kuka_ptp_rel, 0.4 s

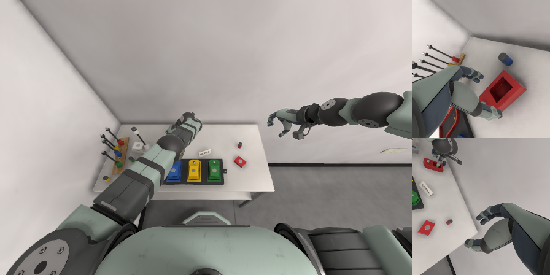R joints 169 48 6 126 24 -7 -53, 450 -272 1131, 0 1 -100, 91 42 0, 43, tips 13 11 104, 20 67 106, 6 67 105, -8 34 55. L joints 77 -21 -12 25 49 -50 63, 607 182 865, -1 0 -100, -18 -98 0, 71, tips 12 2 104, 20 -81 105, 6 -81 105, -8 -34 55. Torso joints 835. Base. Head 0 56. Camera 126 -2 1556, 56 0 -83, 0 -100 0

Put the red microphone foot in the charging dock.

R: PTP_REL {A1 -0.08, A2 -0.05, A3 0.07, A4 -0.03, A5 -0.01, A6 0.00, A7 0.05}
R: GRIP(43.7)
L: PTP_REL {A1 -6.14, A2 0.82, A3 -9.10, A4 -5.39, A5 -8.44, A6 -4.17, A7 8.59}
L: GRIP(71.0)
